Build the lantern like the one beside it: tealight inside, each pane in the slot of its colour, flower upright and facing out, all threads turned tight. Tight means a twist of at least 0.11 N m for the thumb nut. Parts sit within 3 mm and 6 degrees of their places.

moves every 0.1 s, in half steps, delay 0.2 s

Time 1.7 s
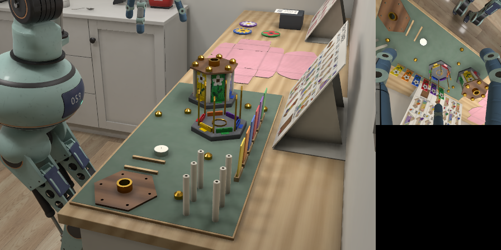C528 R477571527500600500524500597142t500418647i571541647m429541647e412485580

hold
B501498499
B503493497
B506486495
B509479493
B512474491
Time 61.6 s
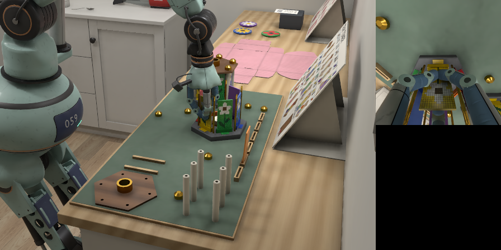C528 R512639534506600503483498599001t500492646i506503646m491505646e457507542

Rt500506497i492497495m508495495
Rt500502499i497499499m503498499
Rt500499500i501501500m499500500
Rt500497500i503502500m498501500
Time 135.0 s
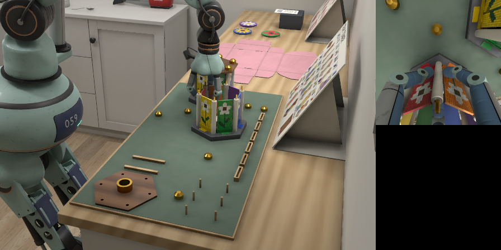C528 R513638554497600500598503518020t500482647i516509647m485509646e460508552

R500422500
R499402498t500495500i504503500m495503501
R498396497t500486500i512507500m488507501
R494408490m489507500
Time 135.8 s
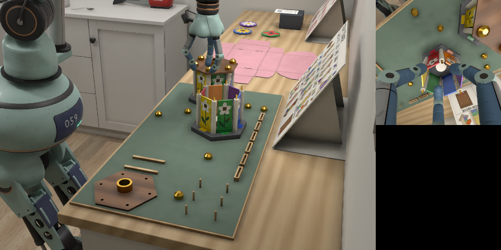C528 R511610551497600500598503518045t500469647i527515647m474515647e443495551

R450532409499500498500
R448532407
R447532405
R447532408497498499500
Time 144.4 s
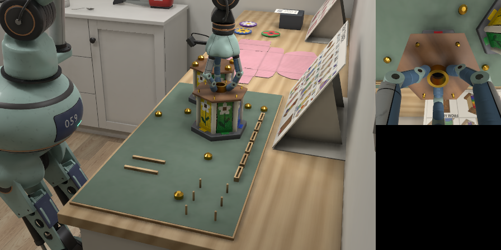C528 R523621543498600499577502564032t500476647i521512647m480512647e456505548

Ri504502499m496502500
hold
R500496500
R500480500
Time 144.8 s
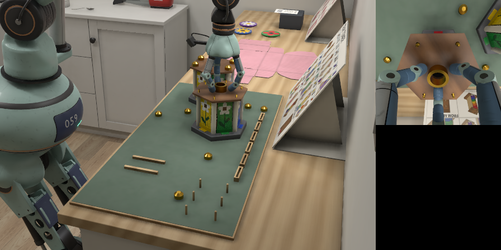C528 R523621543498600499577502564043t500470647i526515647m474514646e456505548

R496464505500496500500t500506499i497498500m504498500
R481460519500484500500
R466468536500470500500t500505500i497498500m504498500
R450488555502454499500t500500501i500500501m501500500
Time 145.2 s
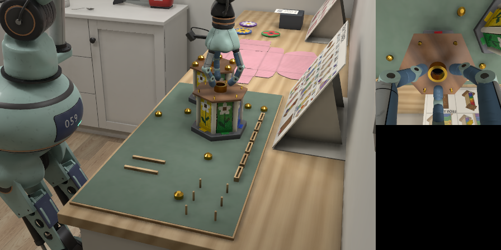C528 R522616544498600499575502566040t500473647i525514646m476514646e454503548

R438512570502442499500t500504499i495497498m506497498
R435536569502438499500t500501500i498499500m501499500
R441552563500440500500t500505498i494497498m505497498
R452570552500452500500t500499500i500500501m499501501
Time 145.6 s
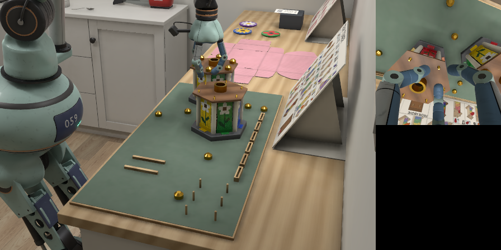C528 R511616556500600499547501588031t500477646i521512646m480512646e446497553

R464584540502466499500
R477590527503482501500
R486588516
R494570506500500500500m499500500
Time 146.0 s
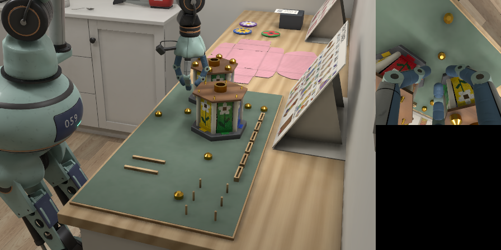C528 R501632567500600500516500599030t500477646i520512646m480512646e448499557

R498546501
R499522498
hold
hold
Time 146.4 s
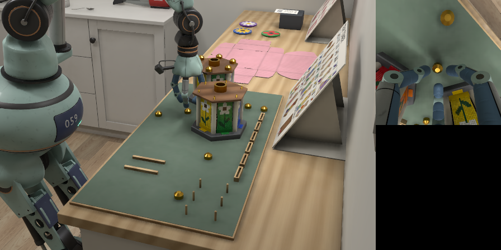C528 R500645568500600500515500599031t500476646i520512646m479512646e458506559

R500500500
R500502500
R500514500
R502526499
R502530499
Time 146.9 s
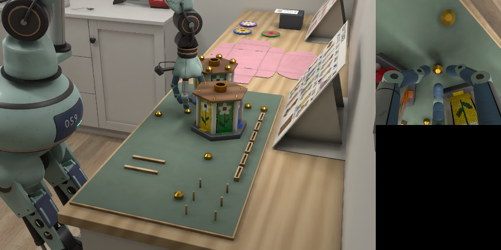C528 R500646568500600500515500599031t500476646i520512646m479512646e458507559

R500526500
R500514500
hold
R500500500
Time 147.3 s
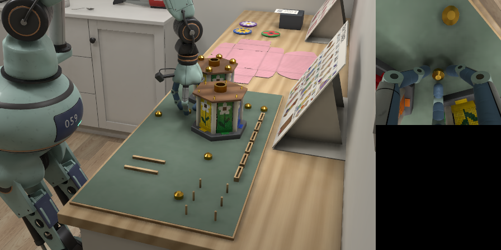C528 R500651568500600500515500599031t500476646i520512646m479512646e462511560

Rt500504500i496498500m504498500
hold
Rt500504500i496498500m504498500
Rt500504500i496498500m504498500
Rt500504500i496498500m504498500
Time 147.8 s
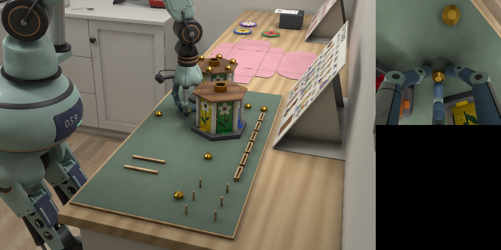C528 R500652568500600500515500599026t500479646i518510647m482511646e462511560

Rt500504500i496497500m504497500
Rt500501500i499499499m501499499
Rt500504498i494496497m506496497
Rt500507496i490494494m511494494
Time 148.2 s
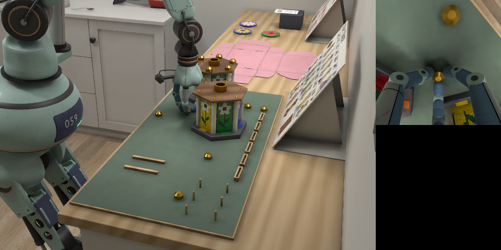C528 R500652568500600500515500599019t500483647i515509647m485509647e462511560

Rt500509495i488493493m512493493
hold
Rm511494494
Rm510494495
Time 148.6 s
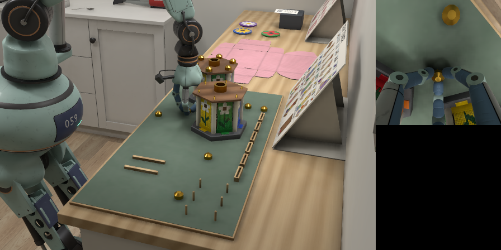C528 R500652568500600500515500599016t500483646i514508646m486508646e462511560

hold
hold
R500478500
R502450499
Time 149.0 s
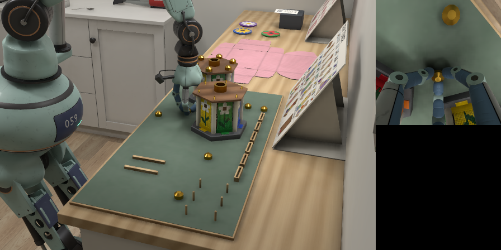C528 R500652568500600500515500599016t500483646i514508646m486508646e462511560

R503420498
R506402494500496500500
R508404490500474500500
R513416487500450500500
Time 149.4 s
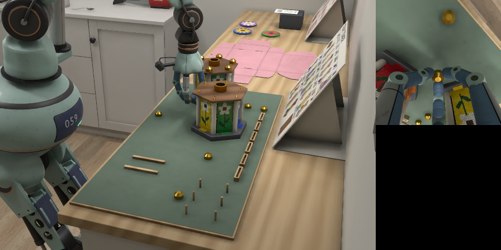C528 R501636567500600500514500599016t500483646i514508646m486508646e452502558

R516428485500430500500
R519436481498418501500
R519444478498416501500
R524444475500414500500
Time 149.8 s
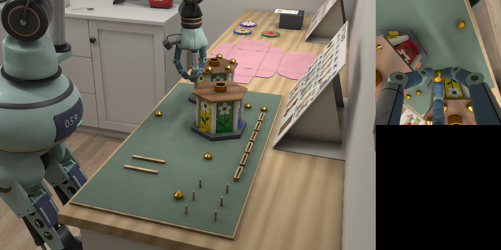C528 R504621564500600500474500597016t500483646i514508646m486508646e444496556

R528450470500414500500
R530460469500414500500
R527494471500422500500
R521526477500430500500
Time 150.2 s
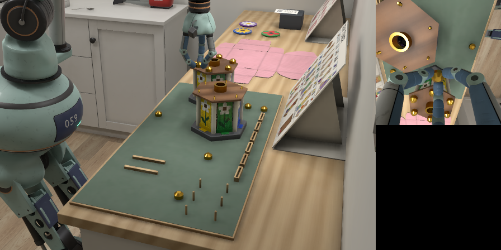C528 R509610559500600500422500562016t500483646i514508646m486508646e441494554

R511542488498452501500
R505542497499472498500
R502528499499488498500
hold
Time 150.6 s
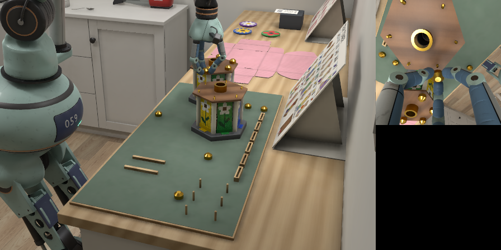C528 R513615555499600500403499523016t500483646i514508646m486508646e445497553

R500500500500500500500
hold
R498502501
R498508501500498500500
R498516501i490493495m510493495
